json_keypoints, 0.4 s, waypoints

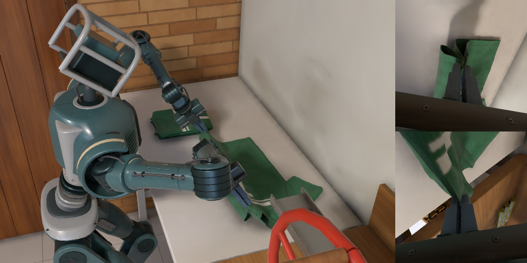R 433 -258 909, 51 -40 -76, 83 0 55, 3. L 429 168 908, 54 0 -84, 84 0 54, 4. Base. Camera -5 -1207 1863, 24 80 -56, 96 -29 -1
{"right": {"points": [372.5, -209.5, 1000.4, 423.6, -257.6, 902.3, 443.1, -257.5, 915.2]}, "left": {"points": [363.8, 167.8, 1009.1, 439.2, 168.1, 915.0, 419.0, 168.2, 901.9]}, "base": [0.0, 0.0, 0.000]}

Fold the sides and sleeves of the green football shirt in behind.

{"right": {"points": [361.2, -210.5, 981.7, 417.9, -258.2, 886.4, 438.0, -258.2, 901.7]}, "left": {"points": [352.3, 168.1, 989.2, 434.4, 168.3, 900.7, 413.9, 168.4, 885.4]}, "base": [-0.1, 0.0, 0.000]}
